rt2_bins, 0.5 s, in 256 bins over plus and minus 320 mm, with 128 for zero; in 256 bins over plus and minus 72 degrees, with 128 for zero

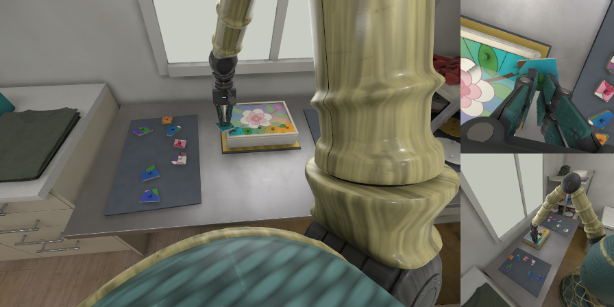R 641 -336 926, 0 1 -100, 43 90 0, 11. Base. Head -32 50. Camera 116 -40 1430, 55 -34 -77, -52 -85 0

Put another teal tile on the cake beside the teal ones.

0 141 101 120 127 127 80 234 128 128 128 128 128
